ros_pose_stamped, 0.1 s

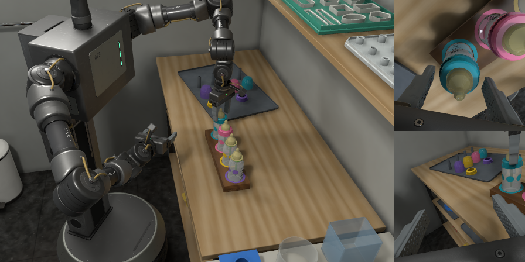R 335 -16 964, -1 98 -20, 100 1 0, 88. L 496 210 940, 0 0 -100, -36 -93 0, 66. Base. Camera 854 -1061 1855, -27 75 -61, 94 35 1
right_pose: {position: {x: 0.3346, y: -0.0163, z: 0.9643}, orientation: {x: -0.544, y: -0.552, z: -0.446, w: 0.448}}
right_gripper: {position: 0.0879}
left_pose: {position: {x: 0.4963, y: 0.2104, z: 0.9404}, orientation: {x: 0.983, y: -0.183, z: 0.000, w: 0.000}}
left_gripper: {position: 0.0655}
base: {forward: 0.0000, left: 0.0000, turn_left: 0.000}

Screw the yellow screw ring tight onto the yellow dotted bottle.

right_pose: {position: {x: 0.3343, y: -0.0164, z: 0.9644}, orientation: {x: -0.544, y: -0.552, z: -0.446, w: 0.448}}
left_pose: {position: {x: 0.4955, y: 0.2106, z: 0.9800}, orientation: {x: 0.983, y: -0.181, z: 0.000, w: 0.000}}
left_gripper: {position: 0.0745}
